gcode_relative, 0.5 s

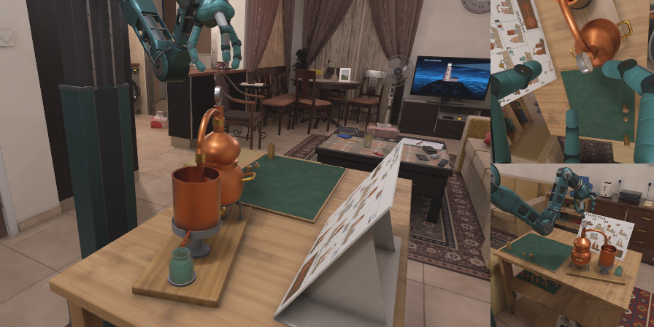R 556 -171 425, 28 -13 -95, -69 66 -29, 79, tips 0 -48 152, 41 24 152, -41 24 152. Base. Camera 977 -863 453, -42 84 -33, 89 46 4

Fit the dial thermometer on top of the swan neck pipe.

G91 G1 X-31.8 Y11.3 Z16.9 A-6.4 B-16.9 C1.4 S79.5
